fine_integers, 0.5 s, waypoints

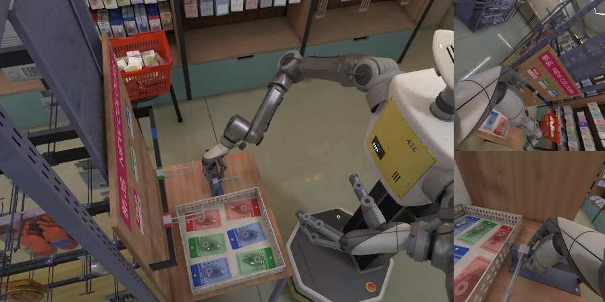R 602 -249 75, 6 49 -87, 100 -3 5, 11, tips 15 31 134, 17 69 136, 7 47 80, -10 43 72. L 457 182 672, 22 -96 -19, -88 -28 38, 104, tips 9 10 133, 25 -112 135, 6 -113 135, -11 -113 131. Camera 712 420 1252, -13 -55 -82, -97 24 0
60215,-24883,7502,-19676,-19329,-5713,1142,1529,3052,13384,1662,6927,13562,695,4703,7976,-1047,4307,7169,45747,18209,67237,16665,-8551,10062,10370,877,987,13310,2493,-11248,13484,649,-11252,13532,-1139,-11327,13128

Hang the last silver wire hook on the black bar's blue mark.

60159,-24844,8021,-19679,-19324,-5709,508,1662,3673,13413,1661,6778,13568,689,4720,7986,-1049,4307,7160,45757,18207,67236,16663,-8557,10066,10370,877,987,13310,2493,-11248,13484,649,-11252,13532,-1139,-11327,13128
